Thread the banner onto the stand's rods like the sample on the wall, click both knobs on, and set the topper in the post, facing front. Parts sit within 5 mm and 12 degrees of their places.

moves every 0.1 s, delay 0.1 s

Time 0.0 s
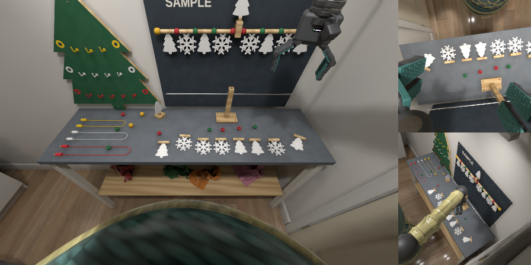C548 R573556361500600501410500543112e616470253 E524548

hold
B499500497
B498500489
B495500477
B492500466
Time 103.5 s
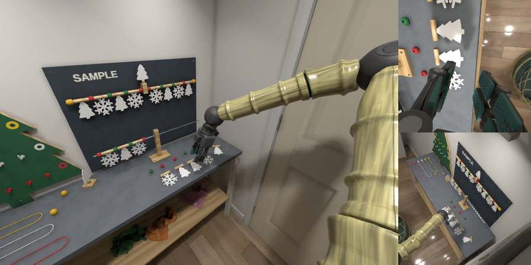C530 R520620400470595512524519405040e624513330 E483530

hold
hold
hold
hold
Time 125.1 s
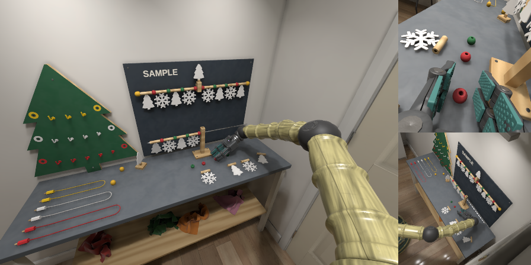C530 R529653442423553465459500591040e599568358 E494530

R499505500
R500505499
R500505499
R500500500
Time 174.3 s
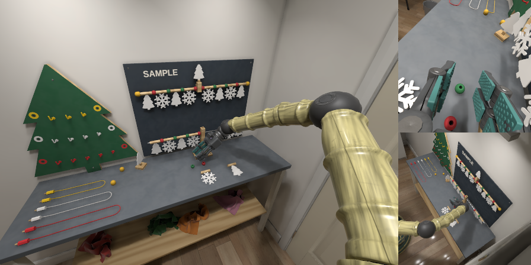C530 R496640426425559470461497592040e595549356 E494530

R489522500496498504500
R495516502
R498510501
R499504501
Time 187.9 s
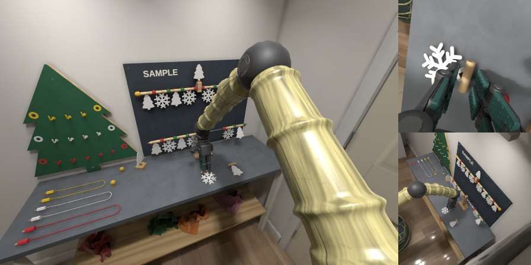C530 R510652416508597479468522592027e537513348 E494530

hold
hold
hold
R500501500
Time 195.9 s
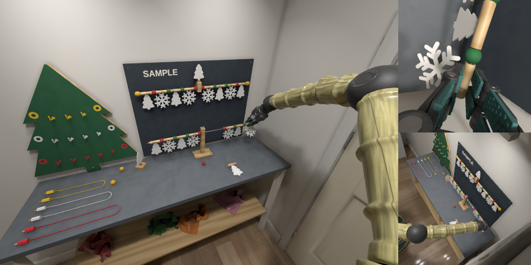C530 R590616484480580557474440575015e608524341 E494530

R493499497
R487499495
R482499493
R478499491
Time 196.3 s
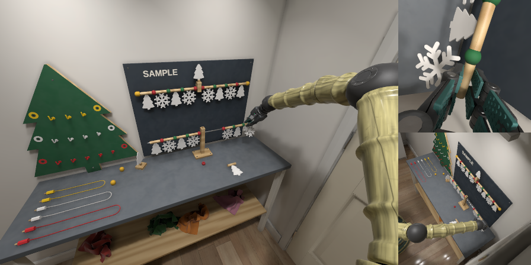C530 R586616483480580557474440575015e605522340 E494530

R476499491
R476499491
R480499492
R486499495
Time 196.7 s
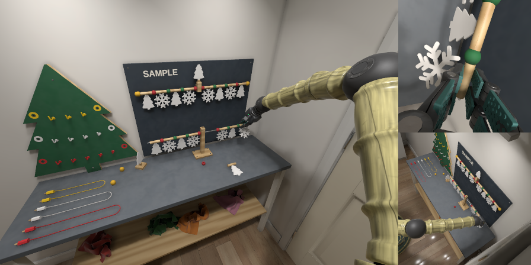C530 R576616479480580557474440575015e600516340 E494530

R492500497500500500512
R496500498
hold
hold
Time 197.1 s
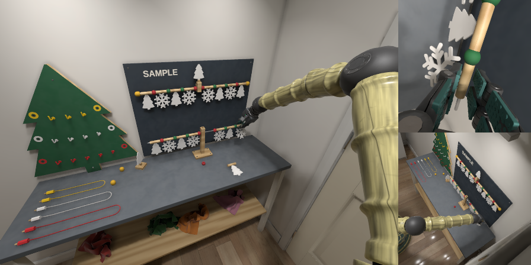C530 R573616478480580557474440575027e598515340 E494530

hold
hold
hold
hold
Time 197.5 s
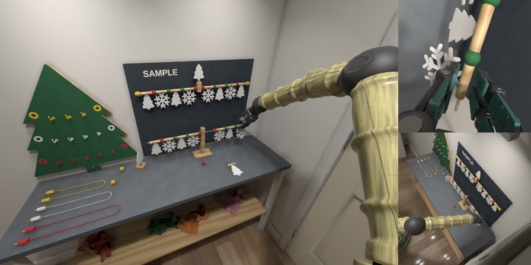C530 R573616478480580557474440575027e598515340 E494530

hold
hold
hold
hold
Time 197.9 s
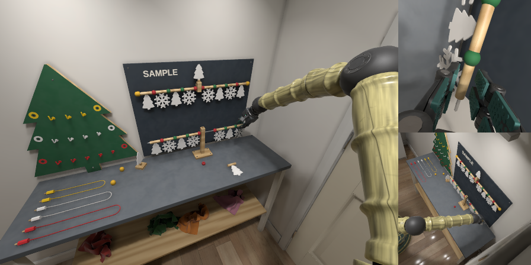C530 R573616478480580557474440575027e598515340 E494530

hold
hold
hold
hold
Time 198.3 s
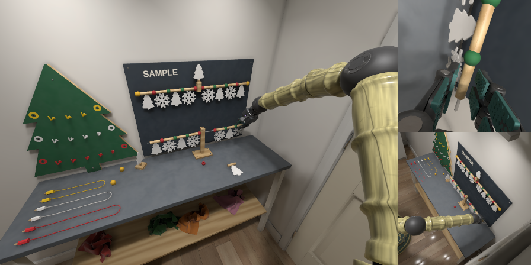C530 R573616478480580557474440575027e598515340 E494530

hold
hold
hold
hold
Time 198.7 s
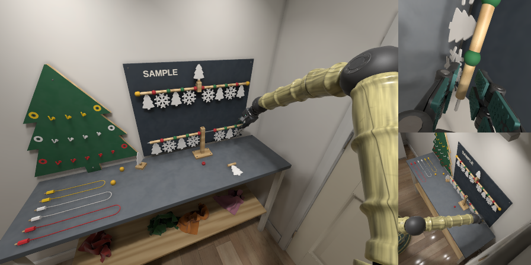C530 R573616478480580557474440575027e598515340 E494530

hold
hold
hold
hold
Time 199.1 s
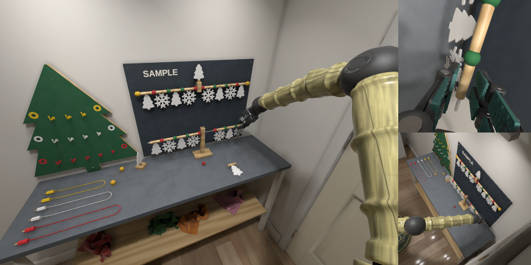C530 R573616478480580557474440575027e598515340 E494530

hold
hold
hold
R500496497
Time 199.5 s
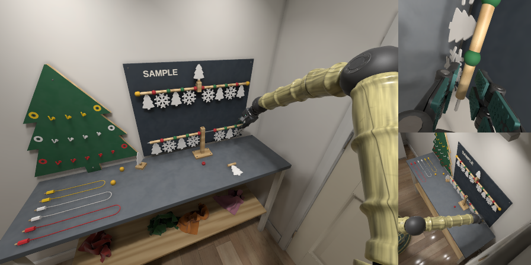C530 R573616478480580557474440575027e598515340 E494530

R500493493500500501513
R498491484497499502500
R494493475494497504500e518493487
R488499467491496507500e525498486
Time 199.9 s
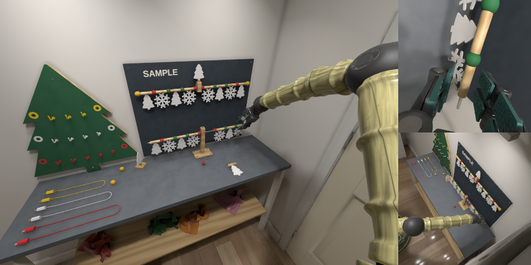C530 R572613473478581554474441577040e603512335 E494530

R482505461487495509500
R473511460484493511500
R465516462483492512500
R458519467483492513500
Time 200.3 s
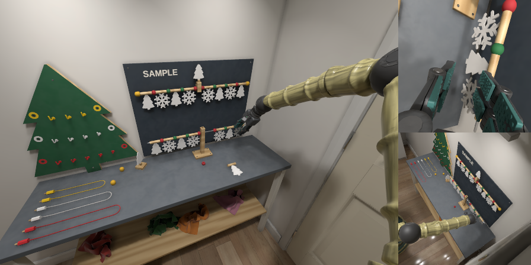C530 R563617457462585536475453585040e611515333 E494530

R453520471482492514500
R451521473481492514500e500533520
R450521475482492513500e497536522
R450521475482492513500
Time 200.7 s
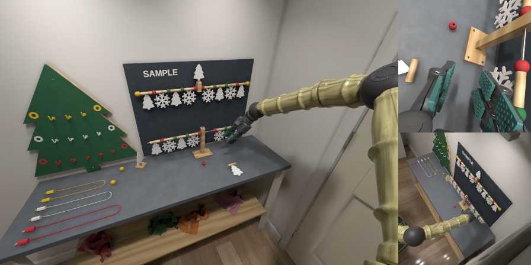C530 R542626445442581508472472592040e611527340 E494530

R450521475482492514500
R451521476483492514500
R454522478484492513500
R461523483485494511500
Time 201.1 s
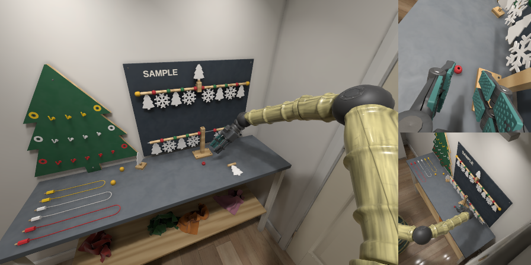C530 R521635435428567481465489593040e605543350 E494530

R470525489488496509500
R480524495492497506500
R490521500496498504500
R495515501498499502500
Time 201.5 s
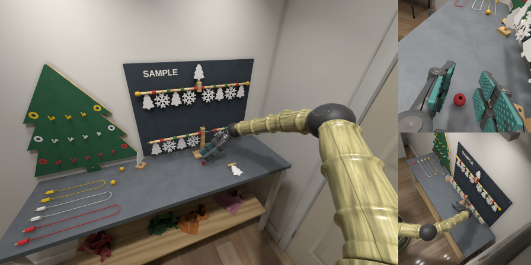C530 R509645431423554467460499592040e599556356 E494530

R498510501
R499504501
hold
hold
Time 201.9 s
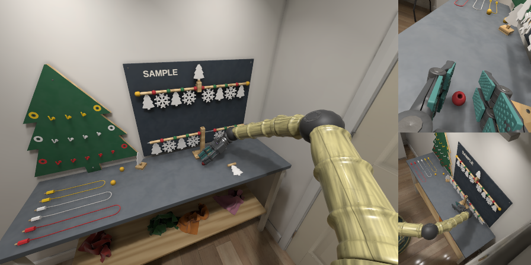C530 R509649432423553466459500591040e597559357 E494530

hold
R500501499
R499503499
R498505500
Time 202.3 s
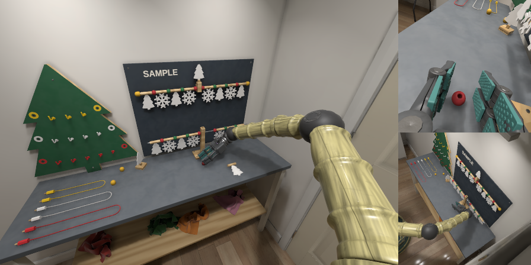C530 R509649432423553466459500591040e597559357 E494530

R499505500
R499504500e501506501
R500504500
R500505500
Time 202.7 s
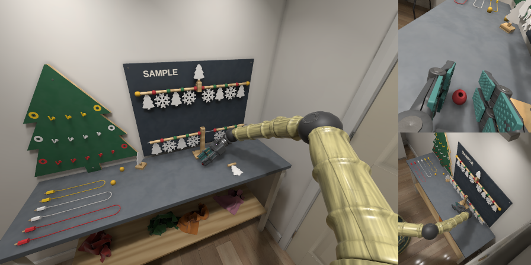C530 R508652432423553466459500591040e597561358 E494530

R500505500
R499505499
R499505499
R500505500
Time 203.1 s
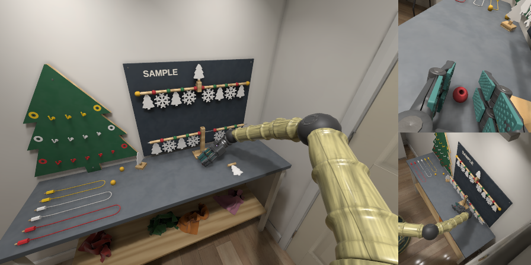C530 R508654432423553466459500591040e597562358 E494530

R500504500
R500500500
hold
hold
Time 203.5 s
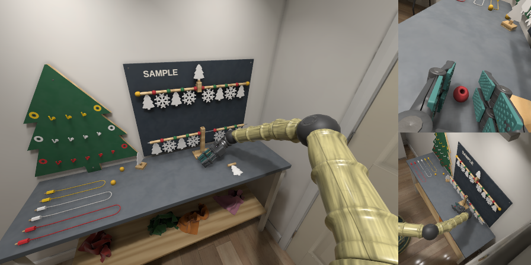C530 R508654432422553466459500591040e597562358 E494530

hold
hold
hold
R500500500500500500480
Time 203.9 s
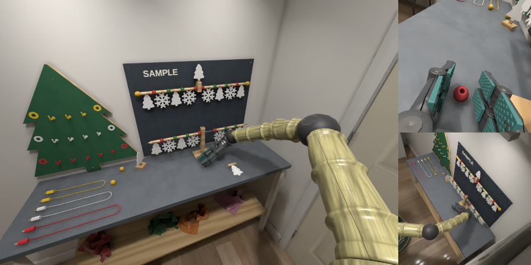C530 R508654432422553466459500591040e597562358 E494530

hold
hold
hold
R499498499
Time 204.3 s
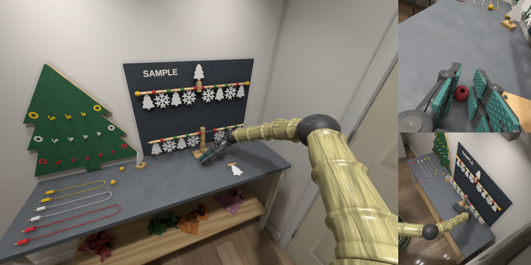C530 R508654432422553466459500591022e597562358 E494530

R499494499500500500497
R500488500
R500481500
R499476500
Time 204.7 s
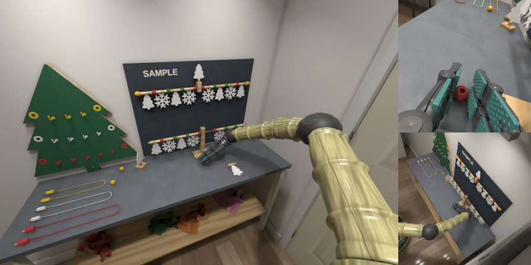C530 R508651432422553466459500591022e598559357 E494530

R499475500
R500481499
R500491500
hold
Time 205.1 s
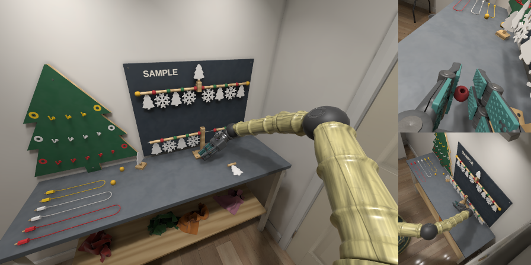C530 R508642432422553466460499591022e599554356 E494530

hold
hold
R500499500
R505497502501500497500
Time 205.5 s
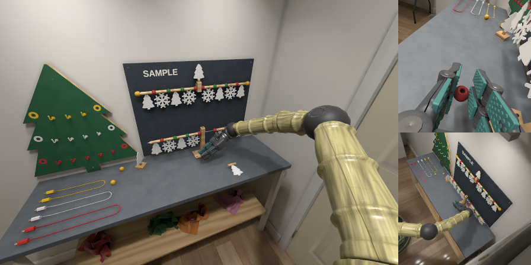C530 R508642432422553466459500591022e598554356 E494530

R512495505503501494500
R523490509507502490500
R534486514509504486500
R543482518511505482500e504459485
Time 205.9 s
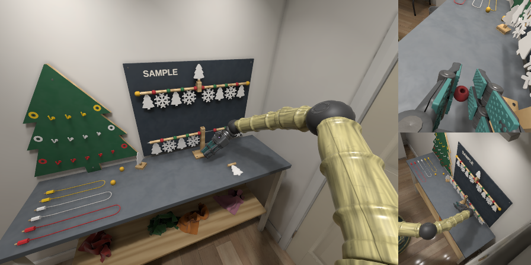C530 R516639435428564472462498592022e600544353 E494530

R548481520513505479500e501456483
R551480522514505478500
R551479522514505477500
R552479522514505477500
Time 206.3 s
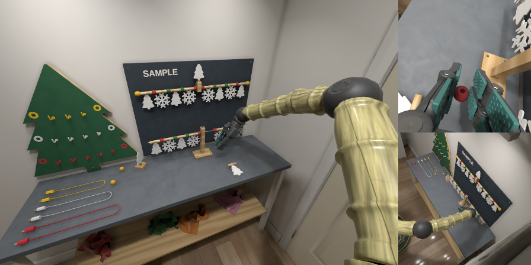C530 R538630444450586491468491594022e598525345 E494530

R552479522514505477500
R552479521514506477500e479464486
R551479522514506477500
R549480525514505477500
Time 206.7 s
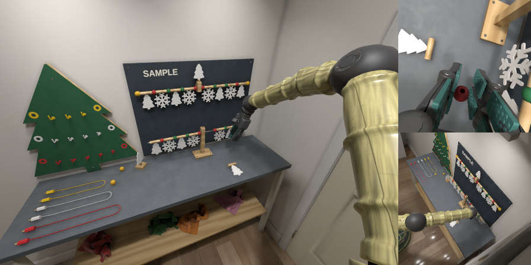C530 R561621453481597513472482594022e590510339 E494530

R545480529514505477500
R540481536514506477500
R535482541514506477500
R526487543513505479500
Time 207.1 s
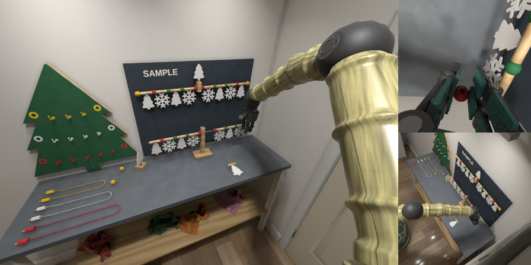C530 R581613466515594532472473592022e571505342 E494530

R518493542512504481500e452521519
R509503534509503486500e462525519
R502511524506502491500e470524516
R496517514503501495500e479521513
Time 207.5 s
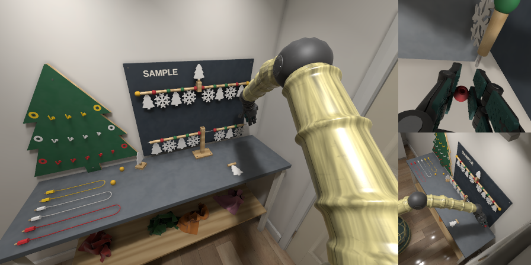C530 R589611482538582543470467589022e555515350 E494530

R492519508e487517509
R493515504501500499500e492512507
R496510502
hold
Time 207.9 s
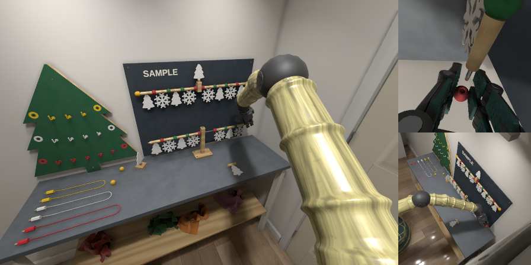C530 R587618486541580544469466589022e552521353 E494530

hold
hold
hold
hold
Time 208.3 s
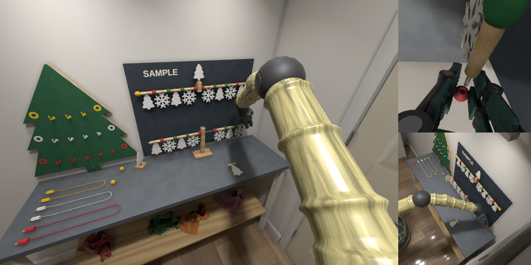C530 R587619486541580544469466589022e552521353 E494530

R498500500
R496500499
R495500498
R495500498
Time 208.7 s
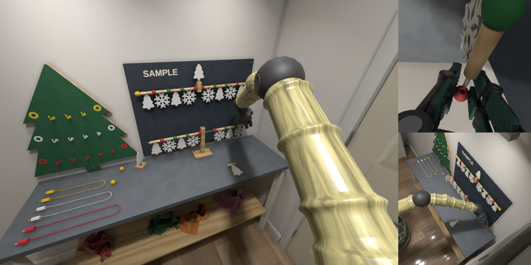C530 R585619486541580544469466589022e550520353 E494530

R495500498
R495500497
R494499497
R494499498
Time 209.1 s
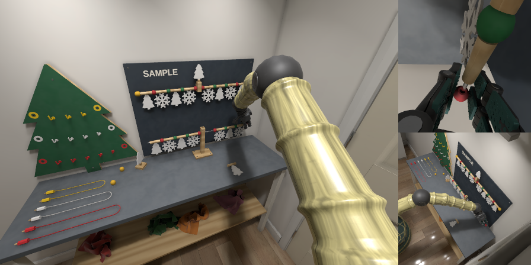C530 R583619485541580544469466589022e549520352 E494530

R494499498
R495500498
R495500498
R495500498
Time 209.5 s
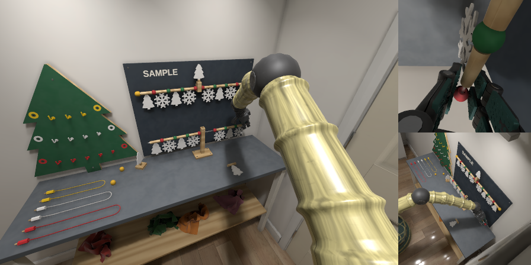C530 R581619484541580545469466589022e547519352 E494530

R495500498
hold
hold
hold
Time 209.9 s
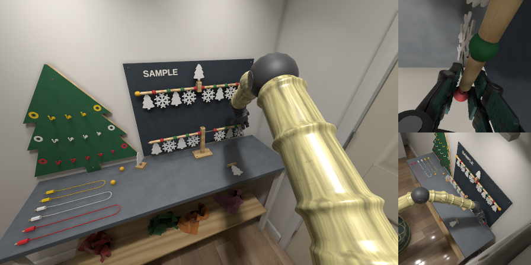C530 R580619483541580545469466589022e546519351 E494530

R494500498
R487499495
R484499494
R485499495500500500518
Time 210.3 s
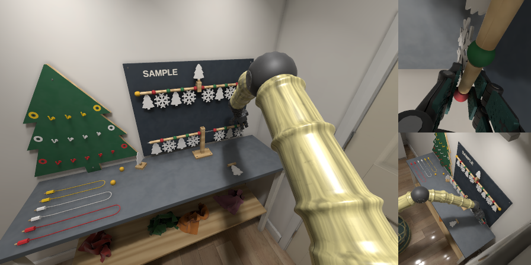C530 R576619482541580545469466589022e542517350 E494530

R492499497
hold
hold
R499500500
